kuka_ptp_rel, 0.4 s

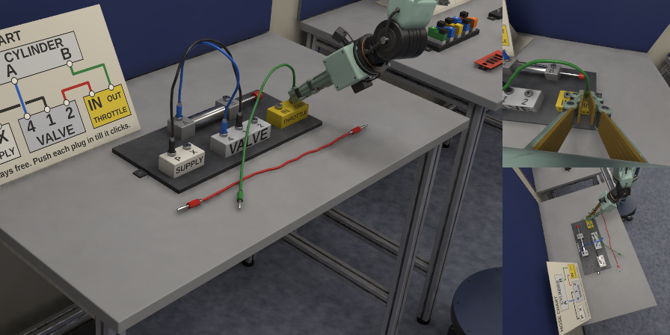R joints 31 44 128 -111 44 167, 534 -554 82, -3 -73 -68, -100 2 2, 12. Torso joints 155. Camera 1991 543 977, -65 -55 -52, -68 73 8

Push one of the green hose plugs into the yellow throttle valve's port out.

PTP_REL {A1 -0.11, A2 -0.06, A3 0.18, A4 -0.21, A5 0.29, A6 0.26}
GRIP(27.5)
